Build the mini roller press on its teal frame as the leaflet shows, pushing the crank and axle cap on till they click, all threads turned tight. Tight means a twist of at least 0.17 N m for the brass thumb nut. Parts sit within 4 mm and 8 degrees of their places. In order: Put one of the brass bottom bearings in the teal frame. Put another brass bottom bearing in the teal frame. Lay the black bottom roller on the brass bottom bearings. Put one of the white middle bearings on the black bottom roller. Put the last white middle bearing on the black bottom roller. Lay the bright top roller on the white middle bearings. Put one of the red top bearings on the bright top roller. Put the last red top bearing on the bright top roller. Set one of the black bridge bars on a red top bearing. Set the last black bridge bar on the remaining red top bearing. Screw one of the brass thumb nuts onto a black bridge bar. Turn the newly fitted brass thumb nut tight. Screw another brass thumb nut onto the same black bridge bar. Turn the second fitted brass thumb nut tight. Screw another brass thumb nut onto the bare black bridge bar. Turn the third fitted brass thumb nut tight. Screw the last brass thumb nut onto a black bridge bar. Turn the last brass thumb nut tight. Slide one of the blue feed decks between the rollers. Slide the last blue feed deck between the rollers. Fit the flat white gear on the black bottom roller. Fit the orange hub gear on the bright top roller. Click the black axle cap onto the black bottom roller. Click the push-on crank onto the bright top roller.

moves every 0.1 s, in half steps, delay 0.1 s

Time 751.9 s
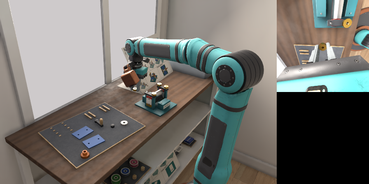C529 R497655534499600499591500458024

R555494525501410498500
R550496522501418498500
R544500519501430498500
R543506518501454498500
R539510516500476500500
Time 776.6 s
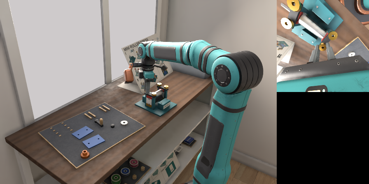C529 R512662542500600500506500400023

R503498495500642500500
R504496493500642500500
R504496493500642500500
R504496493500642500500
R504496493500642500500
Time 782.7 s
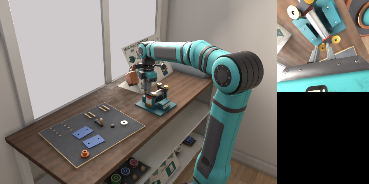C529 R512662542500600500538500407023

R501496494500630500500
R501496494500630500500
R501496494500630500500
R503496495500630500500
R503496495500630500500
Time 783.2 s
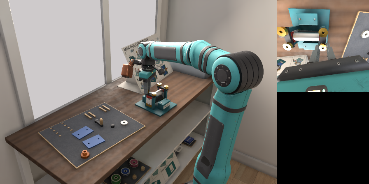C529 R512662542500600500447500415023

R501496494500630500500
R501496494500630500500
R501496494500630500500
R501496494500630500500
R501496494500630500500
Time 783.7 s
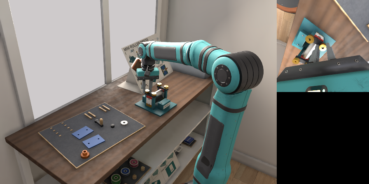C529 R512662542500600500400500494023

R501496494500630500500
R501496494500630500500
R501496494500630500500
R501496494500630500500
R501496494500630500500
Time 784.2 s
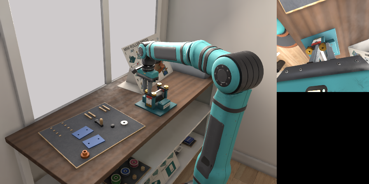C529 R512662542500600500438500578023

R501496494500630500500
R501496494500630500500
R501496494500624500500
R501496494498590499500
hold
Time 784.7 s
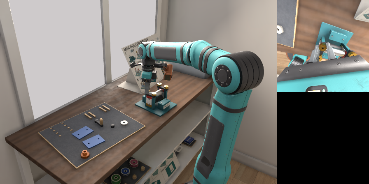C529 R512662542500600501526499597025

R500498496497518501500
hold
hold
R500498496500502500510
R500498496500502500506
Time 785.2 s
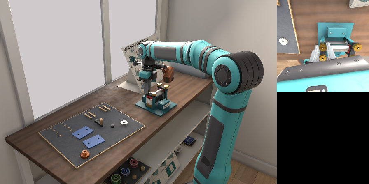C529 R512662542500600500546500589024

R500494496
R502474497
R500452496500498500540
R491442483500488500540
R476444470500474500540
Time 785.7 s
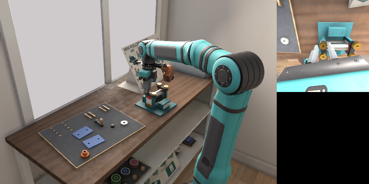C529 R512659541500600500546500589030

R460460446500452500540
R444472430500432500526
R435486418499416502500
R431494413499410502500
R430500410499408502500
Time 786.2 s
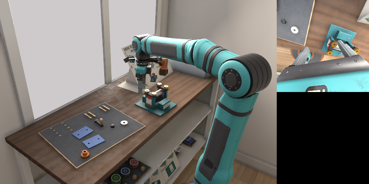C529 R502651528500600500504500600096

R430506410500408500500
R428510409500408500500
R430514410499408502500
R430516410499408502500
R430518410499408502500
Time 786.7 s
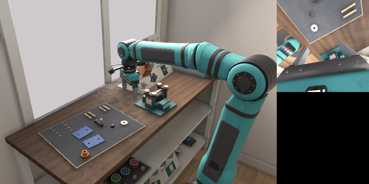C529 R488653511501600501445500584096

R430520410499406502500
R429524412499406502500
R431526413497408501500
R431528413497408501500
R432532414499408502500
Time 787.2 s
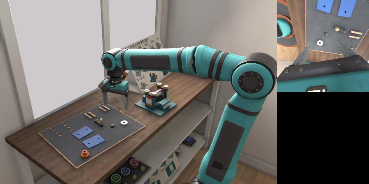C529 R471658491501600501403501523096

R432534414499408502500
R435540418499408502500
R437544421497412501500
R446546431497420501500
R454546440499434502500
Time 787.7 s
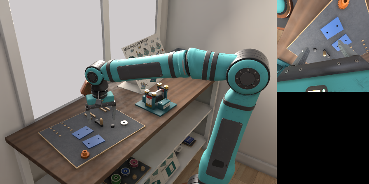C529 R458665475501600501407501462096

R465546456499458502500
R478544471
R489530484
hold
R499502497499500502500
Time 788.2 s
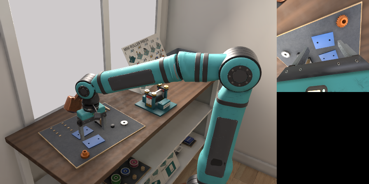C529 R451675466501600501423501436096

hold
hold
R502512501
R500526500
R500536500
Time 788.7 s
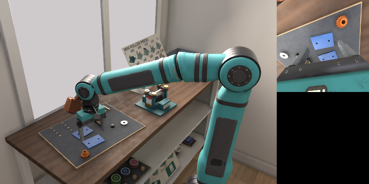C529 R451676465500600500423500436096

R501538498
R501532498
R501526498
R502516501
hold
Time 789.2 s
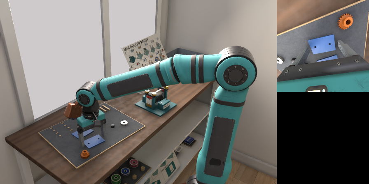C529 R451683465500600500423500436096

hold
R501498498500500500460
R501498498500500500460
R501498498500500500460
R503498499500500500490
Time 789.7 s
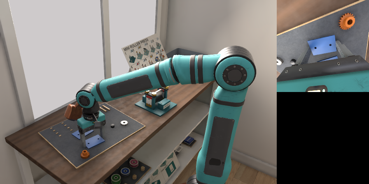C529 R451685465500600500423500436083

R503498499500500500490
R502498501500500500490
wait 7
R502498501
hold
hold
R505476503
R514454508
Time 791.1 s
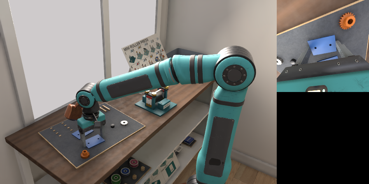C529 R451685466500600500423500436083

R534434525500498500500
R560430544500496500500
R579434563
R591442574500496500500
R596450577500494500500
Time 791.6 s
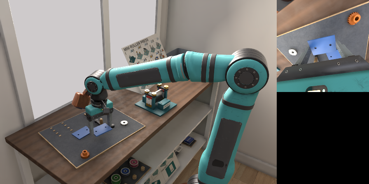C529 R463671475500600500425499434083

R599456579501494498500
R601460580501494498500
R603464581501494498500
R604468584503494499500
R604470584503494499500
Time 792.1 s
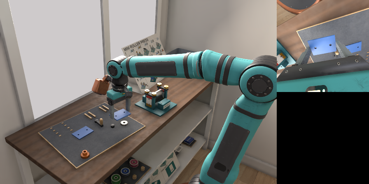C529 R481663491499600499427499431083

R604472584
R605472582501494498500
R605476582
R605478582502494497500
R605480585502494497500
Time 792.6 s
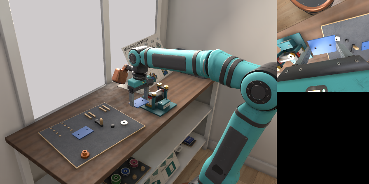C529 R503658509499600499430499429083

R605482585501494498500
R605486585501494498500
R604488584501494498500
R601494580
R592500573501496498500
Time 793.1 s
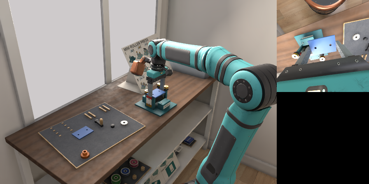C529 R525654527499600499433499426083

R575510558
R555516541
R531514523
hold
hold
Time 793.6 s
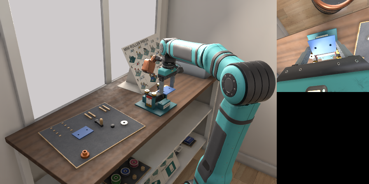C529 R537657537500600499434499425083

R503500499
hold
R501502498
R501520498
R498542499
R494558506
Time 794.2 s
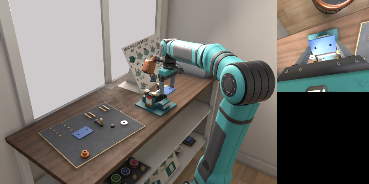C529 R538658537500600500434500425083

R488560512
R488550512
R493540508
R497528501
R500522500
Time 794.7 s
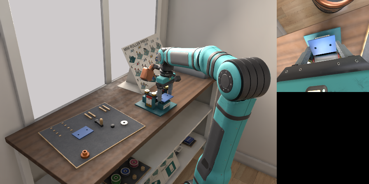C529 R536670539500600499434500425083

R500518500
R501518498
hold
hold
R501500498
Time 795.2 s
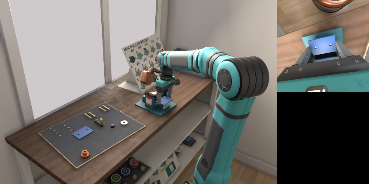C529 R535674540500600500434500425083

hold
hold
R501500498500500500510
hold
hold
hold
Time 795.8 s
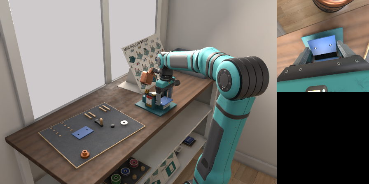C529 R535675540500600500434500425093

R501484498
R501462498
R501438498
R501424498
R496418495500500500503
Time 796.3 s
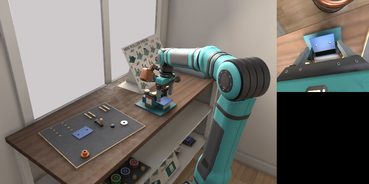C529 R535668540500600500434500425093

R486422489
R463432476
R434448459
R408464443500498500500
R391476436
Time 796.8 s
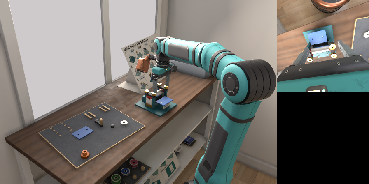C529 R528654535500600500434500425096

R386486433
R385494432
R384500429
R384504429
R384506429
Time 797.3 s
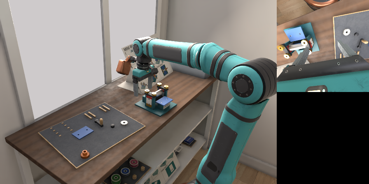C529 R504652521501600500435501424096

R385510432
R385512432
R385516432
R383516431
R385520432
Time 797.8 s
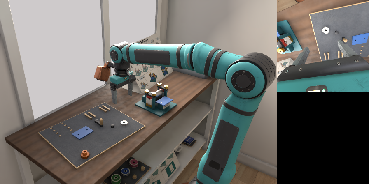C529 R476655505501600501435501424096

R385522432
R386526433
R386530433
R386536433499498502500
R393540437
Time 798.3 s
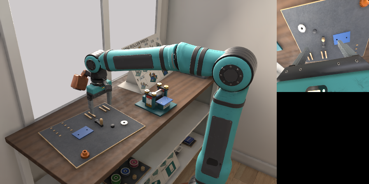C529 R454660493501600500435501424096

R402548442
R423548453
R446548466
R470538480
R486522492
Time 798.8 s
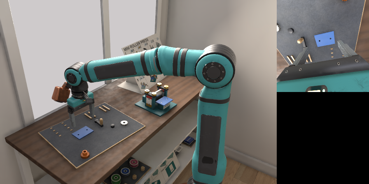C529 R437670482501600500435501424096

R497508498
hold
hold
R501516498
R501534498
R501550498500502500500
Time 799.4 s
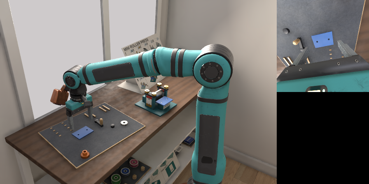C529 R436672481500600500435500424096

R502554501
R502548501
R503540499
R503524499
hold
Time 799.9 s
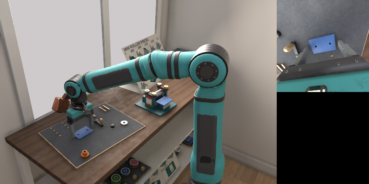C529 R435683481500600500435500424096

hold
R501498498500500500460
R500498500500500500460
R500498500500500500460
R502498501500500500490
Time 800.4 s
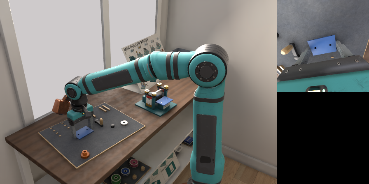C529 R436685481500600500435500424083

R503498499500500500490
R503498499500500500490
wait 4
R502472501
R508448507
R526422522
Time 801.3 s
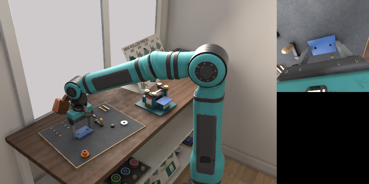C529 R436683482501600500435500424083

R545414542
R566418562
R576430575
R586442583
R589450585
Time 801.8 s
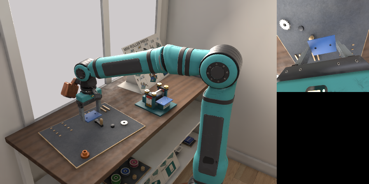C529 R447667493500600499435500424083

R593458587
R593464590
R595468591
R595472591
R595474591
